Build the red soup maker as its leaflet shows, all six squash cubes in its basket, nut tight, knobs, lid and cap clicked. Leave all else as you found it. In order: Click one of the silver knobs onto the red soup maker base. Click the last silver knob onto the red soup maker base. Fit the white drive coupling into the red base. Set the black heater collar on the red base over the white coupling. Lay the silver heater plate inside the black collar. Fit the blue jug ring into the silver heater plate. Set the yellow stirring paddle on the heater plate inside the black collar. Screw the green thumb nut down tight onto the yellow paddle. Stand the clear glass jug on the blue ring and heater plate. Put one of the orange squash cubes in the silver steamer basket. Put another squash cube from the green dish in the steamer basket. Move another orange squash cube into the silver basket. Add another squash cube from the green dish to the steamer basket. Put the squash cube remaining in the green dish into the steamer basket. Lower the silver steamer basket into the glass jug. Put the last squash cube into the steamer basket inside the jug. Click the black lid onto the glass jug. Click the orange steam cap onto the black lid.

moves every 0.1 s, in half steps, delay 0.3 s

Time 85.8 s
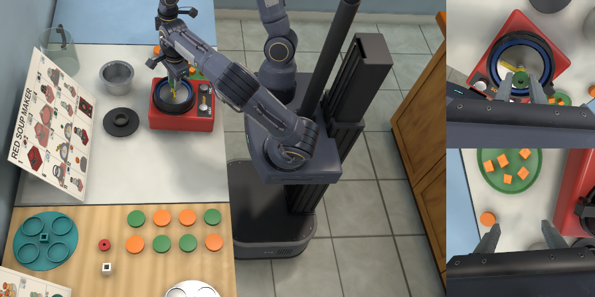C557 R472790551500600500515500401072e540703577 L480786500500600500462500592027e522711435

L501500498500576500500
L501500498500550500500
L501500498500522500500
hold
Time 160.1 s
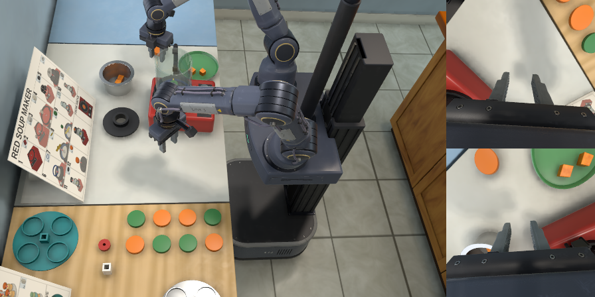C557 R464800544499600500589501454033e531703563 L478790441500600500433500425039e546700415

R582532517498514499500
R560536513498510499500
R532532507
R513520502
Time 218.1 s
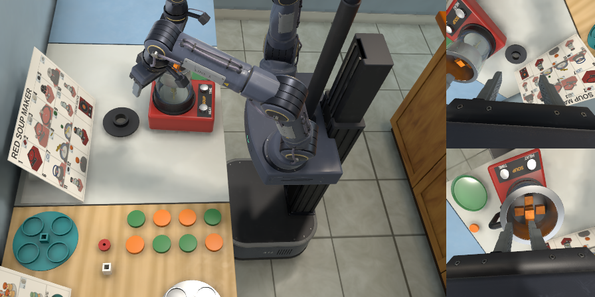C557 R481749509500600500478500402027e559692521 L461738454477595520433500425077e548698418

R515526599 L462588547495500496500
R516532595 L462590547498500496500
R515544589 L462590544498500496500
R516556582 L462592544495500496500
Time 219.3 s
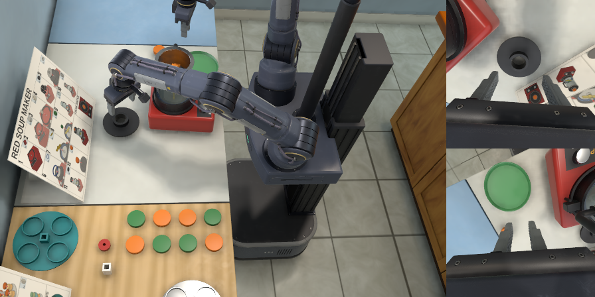C557 R487775552500600500478500402027e560689542 L436798483486598513433500426077e512722439

L498524503
hold
hold
hold
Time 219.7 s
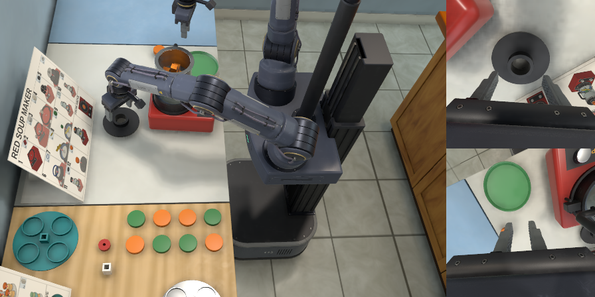C557 R487775552500600500478500402027e560689541 L433809486487598512433500426077e507728443

hold
hold
R502500497 L502496501
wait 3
L504516501
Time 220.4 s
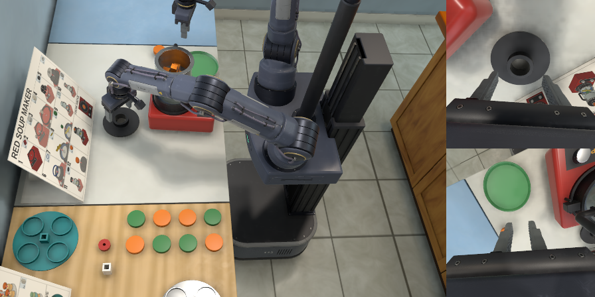C557 R487775551500600500478500402027e560689541 L433809486487598512433500426077e507728443

L504532501
L503540500
L503536500
L503534500
L503528500
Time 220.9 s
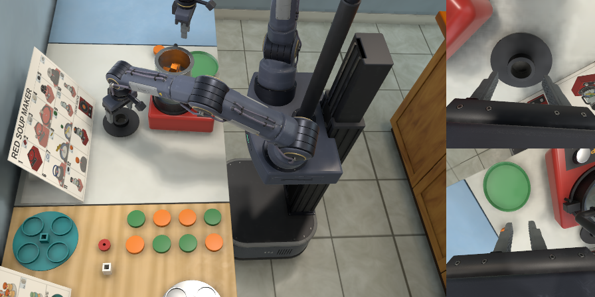C557 R487775551500600500478500402027e560689541 L433814486487598512433500426077e506730444

L501514498
hold
hold
L502498501500500500460
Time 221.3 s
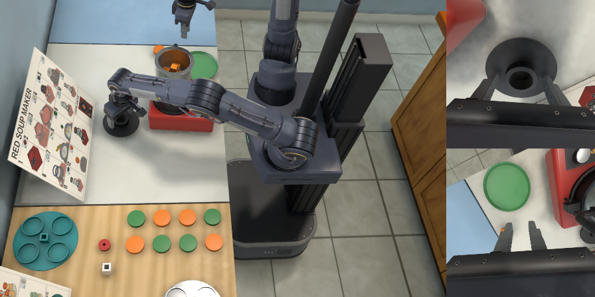C557 R487775551500600500478500402027e560689541 L433821486487598512433500426077e504733444

L502498501500500500460
L503498500500500500460
hold
L501498498500500500460
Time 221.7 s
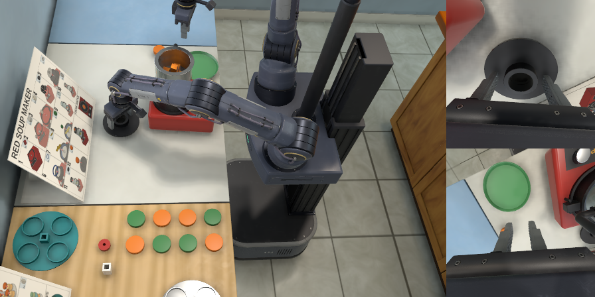C557 R487775551500600500478500402027e560689541 L433821486487598512433500426077e504733444

L503500500500500500460
L503500500500500500490
L503500500500500500490
L503498500500500500490
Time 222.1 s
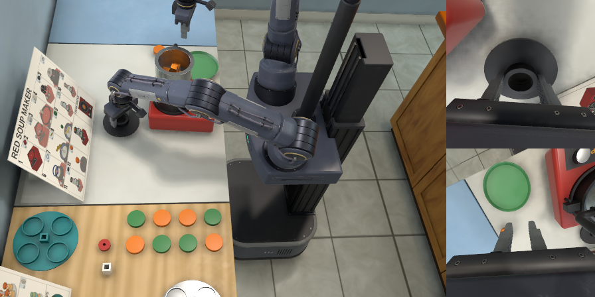C557 R487775551500600500478500402027e560689541 L433821486487598512433500426055e504733444

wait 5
L501474498
L501448498
L502416501
L504400501
L504390501
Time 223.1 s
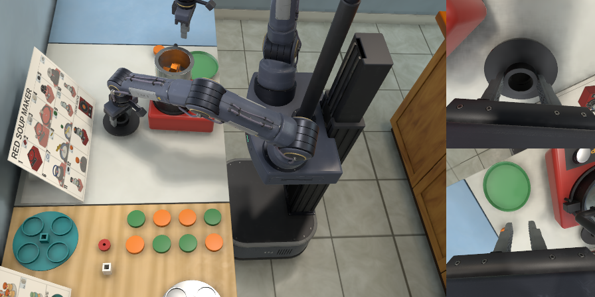C557 R487775551500600500478500402027e560689541 L433816486487598512433500426055e506731444

L507388500
L510386503
L512388504
L514388505
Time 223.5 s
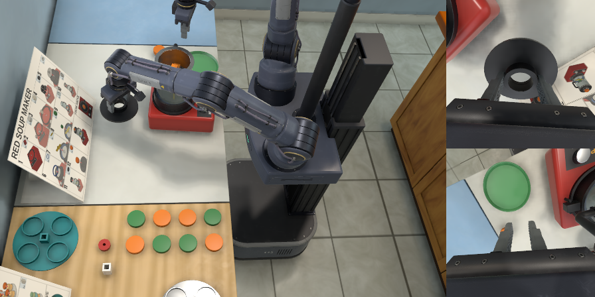C557 R487775551500600500478500402027e560689541 L434797486487598512433500426055e509725444

L519392504
L524388508
L530390510
L539398512
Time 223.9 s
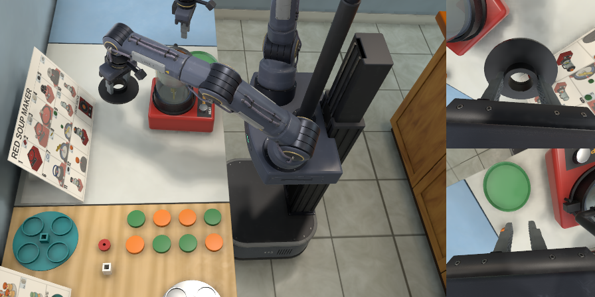C557 R487775551500600500478500402027e560689541 L436773487487598512433500426055e514719445

L548402516
L566416522
L580434527
L593456530
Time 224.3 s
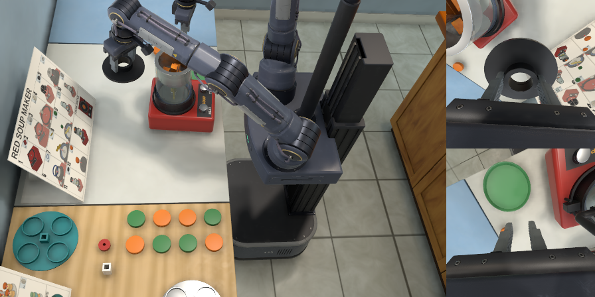C557 R487775551500600500478500402027e560689541 L444748491487598512433500426055e519713450

L600478533
L600498533
L592510531
L564524521
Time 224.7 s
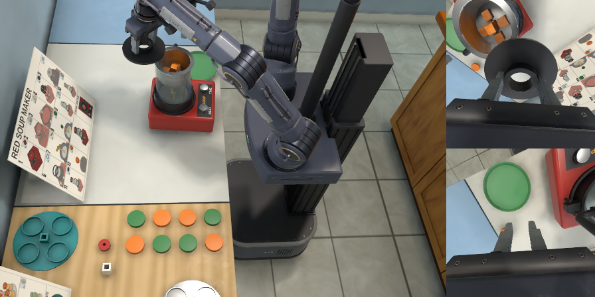C557 R487775552500600500478500402027e560689541 L460738496487598511433500426055e528705449

L533530510e512494481
R501498498 L512520504
hold
hold
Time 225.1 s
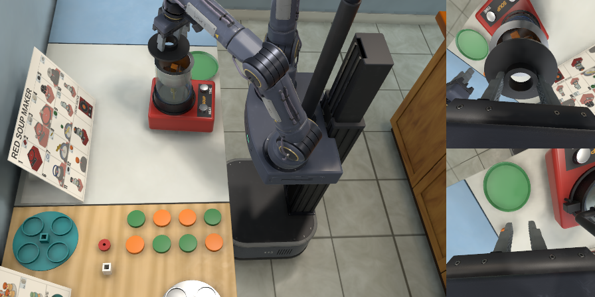C557 R487775551500600500478500402027e560689541 L476743502487598512433500426055e540698442

hold
L512512491
L519528484
L519532484
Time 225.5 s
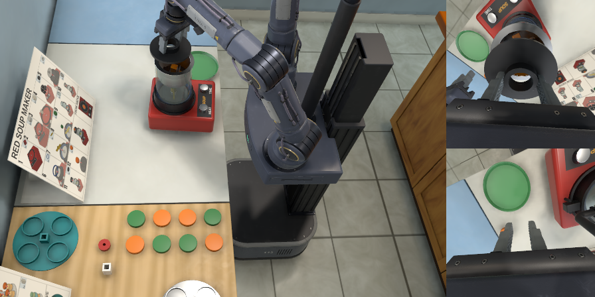C557 R487775551500600500478500402027e560689541 L477744503487598512433500426055e540698442

L512526491
L506522495
L504516498
L503506500
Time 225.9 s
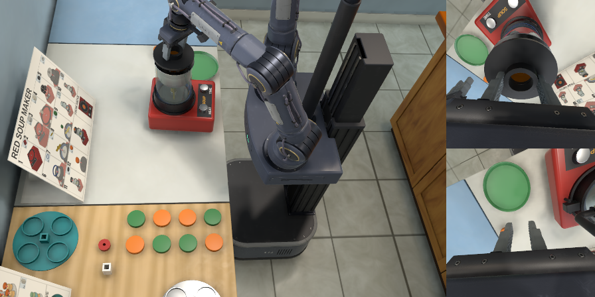C557 R487775551500600500478500402027e560689541 L480749500487598512433500426055e542697438

L503500500
hold
hold
L501506498
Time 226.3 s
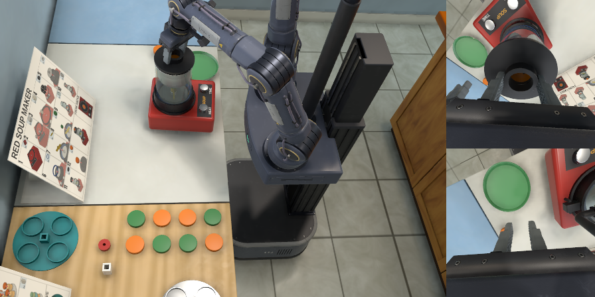C557 R487775551500600500478500402027e560689541 L480752500487598512433500426055e543696438

L501512498
L504516498
L503524500
hold
L504524498
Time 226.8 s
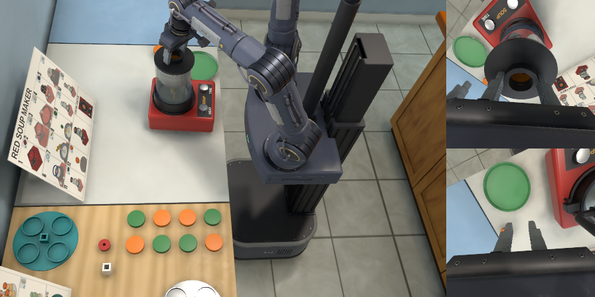C557 R487775551500600500478500402027e560689541 L480753500487598512433500426055e543696438

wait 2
L506514499
L506508499
L506500499
L506494499
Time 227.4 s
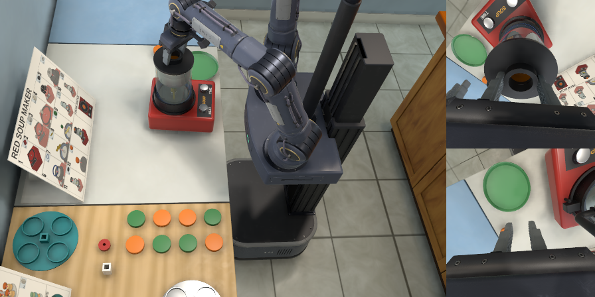C557 R487775551500600500478500402027e560689541 L479753500486598513434500425055e543696437

hold
hold
L506494499500500500513
hold
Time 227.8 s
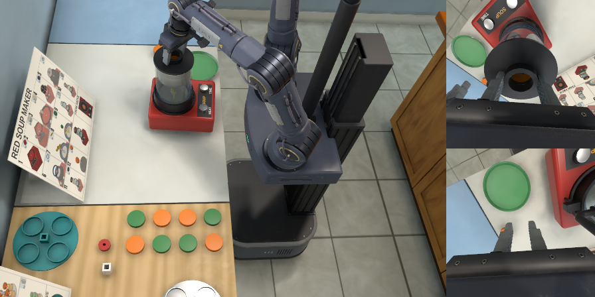C557 R487775551500600500478500402027e560689541 L479753500487598512433500425055e543697438

hold
hold
hold
hold
R503496500 L501498498
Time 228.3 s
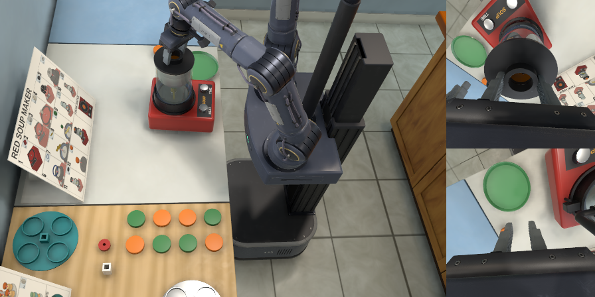C557 R487775551500600500478500402027e560689541 L480753500486598512433499425060e543696438

R510476500 L501478498
R520454500 L502460497
R533446500e549498554 L504458491
R542452501e553500565 L502468481498500499500
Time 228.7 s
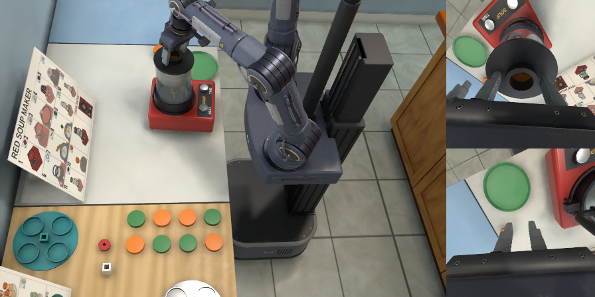C557 R487774552500600500478500402027e561689542 L480752500487598512433500425068e543696438

R548458503e554502535 L501472476
R553460503e555498487 L499478464498500499500
R563460500e562498451 L501486443498500496500
R569460502e565502437 L500494430496500495500
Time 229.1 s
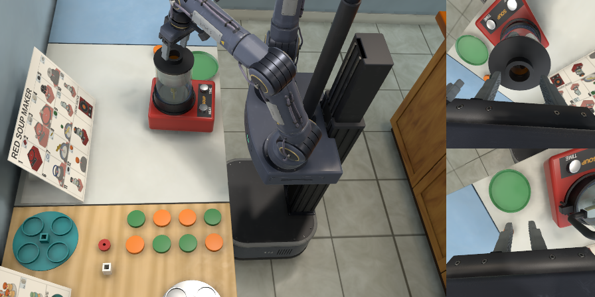C557 R494764552499600500478500402027e572689552 L480744498487599511433500425068e544696437

R576466502e568508433 L499502419495500496500
R585478504e569514435 L498508406494500495500
R572498504e556514449 L498512396493500492500
R543518502e530510473 L498518396493500492500
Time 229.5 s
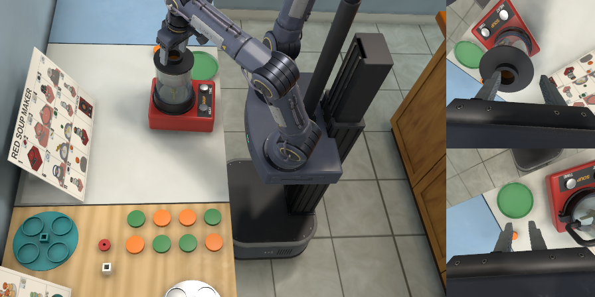C557 R507756553499600500478500402027e586689541 L479741486490599509433500426068e547695431

R520522500e511504488 L497524395493500492500
R507512500e504500495 L497528398493500492500
L499532404494500495500
L499540414495500496500
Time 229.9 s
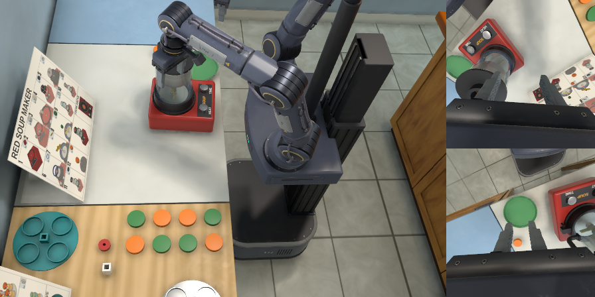C557 R519757554500600500478500402027e595692534 L479745464495600505433500426068e551695423

L501542436495498496500
L500540463
L502526487498500499500
L502512497
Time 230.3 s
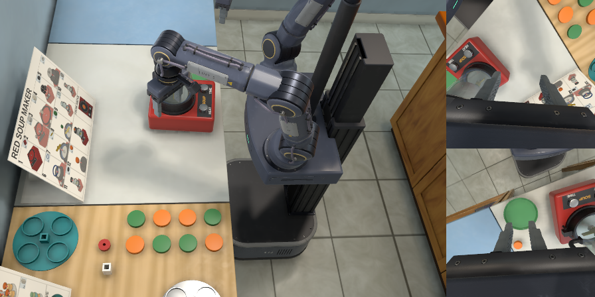C557 R519758554500600500478500402027e595692534 L478751446498600502433500426068e553695419

hold
L502498501
hold
hold
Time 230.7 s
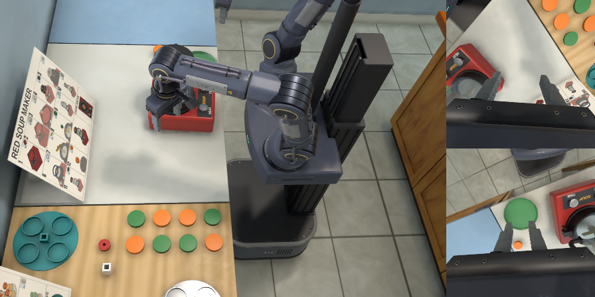C557 R519758554500600500478500402027e595692534 L478758441500600500433500425068e553696418

hold
L503498502
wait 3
B500502506
B501507520
B501513537
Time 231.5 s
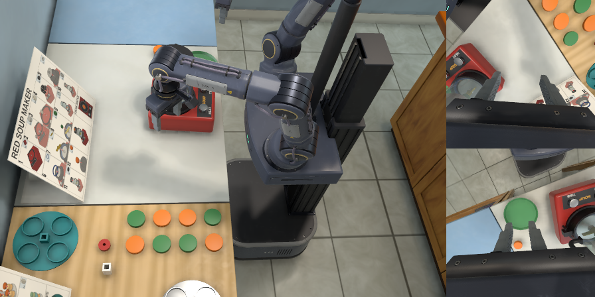C557 R519758554500600500478500402027e595692533 L478758441500600500433500425068e553696418

B501517552
B502520560
B502521561
R502500501 B501518552
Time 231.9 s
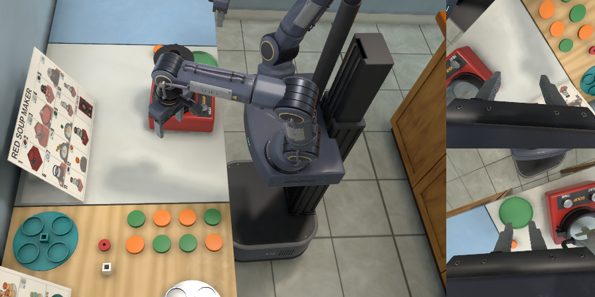C557 R516758547500600500484500401027e592692531 L481757433500600500438500422068e557696413

B501512538
B501506519
hold
hold
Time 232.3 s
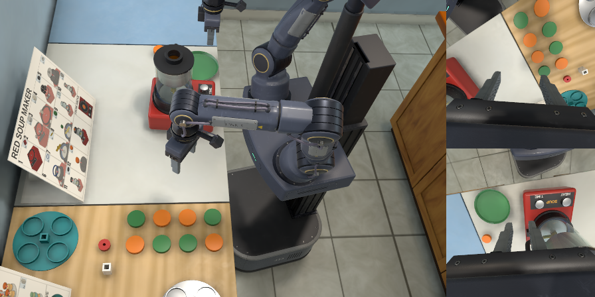C557 R507758522500600500502500400027e585692521 L494758403500600501453500412068e574696399

hold
hold
R493492512500500500539
R482488527
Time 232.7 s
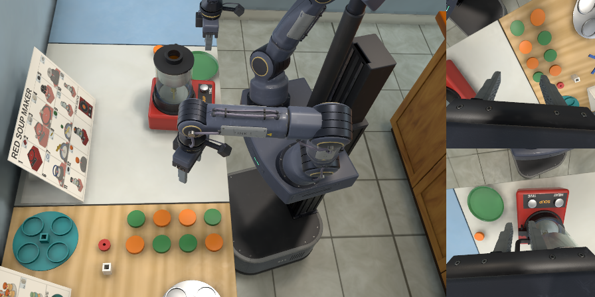C557 R506758521500600500504500400027e585691521 L496758401500600500455500411068e574696398

R464506548500502500500
R451530566
R445548573500502500500
R442558574
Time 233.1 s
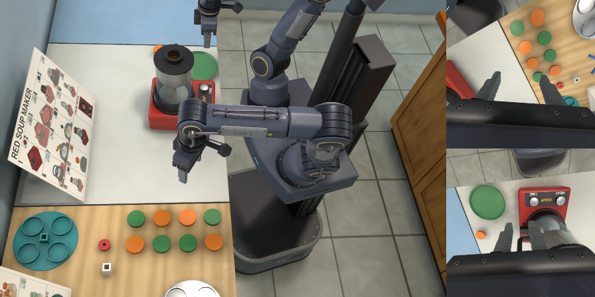C557 R505756523500600500504500400027e582691522 L496758401500600500455500411068e574696398

R442562574502502501500
R442564574500502503500
R445566573500504503500
R445568573
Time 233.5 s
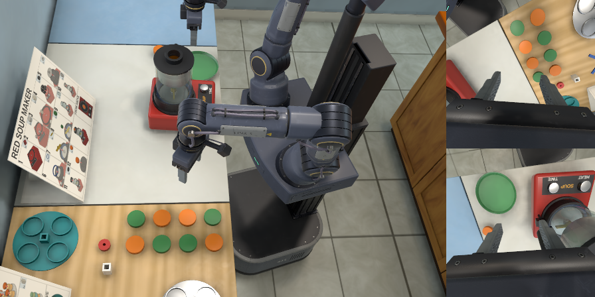C557 R491767539501600500502500400066e564689537 L496758401500600500455500411068e574696398

R444568571502502501500
R445568569502504501500
R447570567e437554580
R449572564
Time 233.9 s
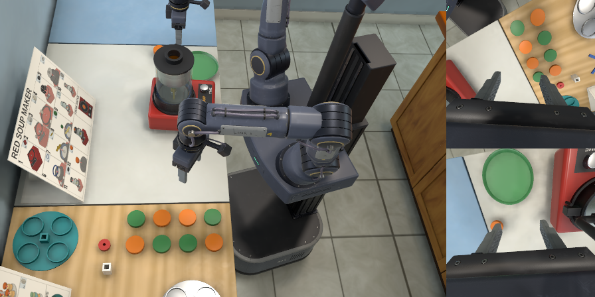C557 R478782555500600500500500400066e549695554 L496758402500600500455500411068e574696398

R451576561500502503500
R457576553
R471564536500502500500
R486548519
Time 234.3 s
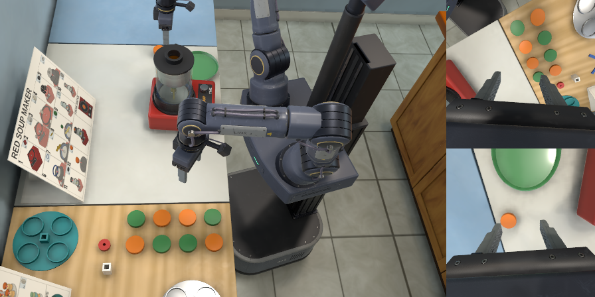C557 R467797569500600500498500400066e536707570 L496758402500600500455500411068e574696398

R495522506
R500504500
hold
hold
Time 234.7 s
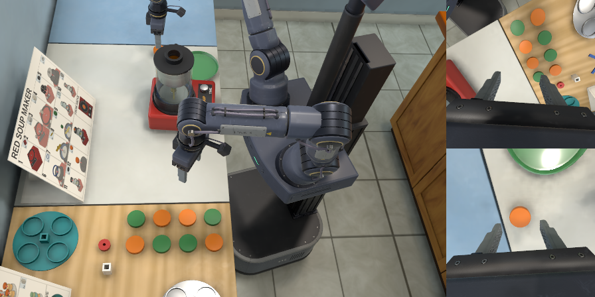C557 R461809576501600499497499400066e530714575 L496758402500600500455500411068e574696398

hold
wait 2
R501496496
hold
hold
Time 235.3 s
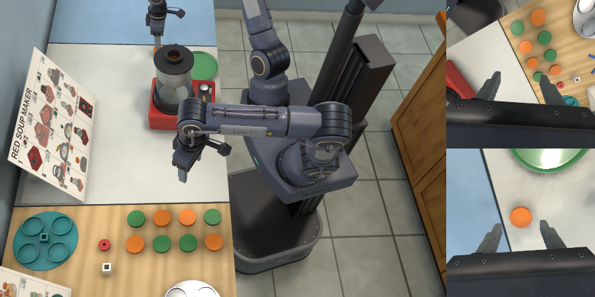C557 R461810576500600500497500400066e530714575 L496757402500600500455500411068e574696398

R503498500
hold
R503508500
R503526500
R502538501
R502542501
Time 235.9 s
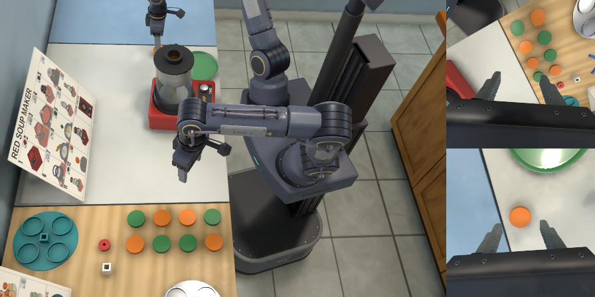C557 R461810576500600500497500400066e530714575 L496758402500600500455500411068e574696398

R503540500
R504534498e490518513
R503522500e494514511
hold
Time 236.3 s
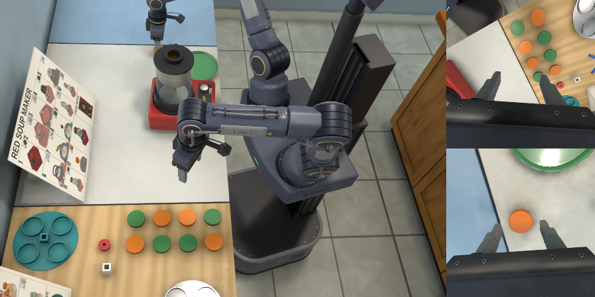C557 R461817576500600500497500400066e527717577 L496758402500600500455500411068e574696398

hold
R503498500502500501460
R503498500502500501460
R501498498500500500460
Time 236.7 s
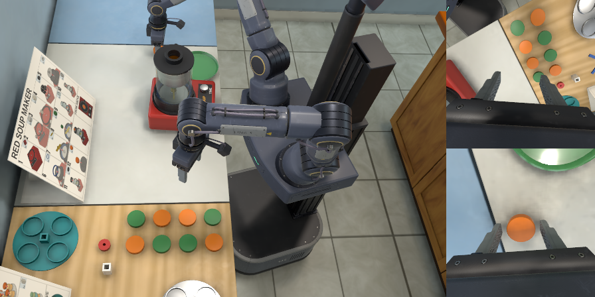C557 R461823576500600500497500400066e526720579 L496758402500600500455500411068e574696398

hold
R503498500500500500460
R503498500500500500490
R503498500500500500490
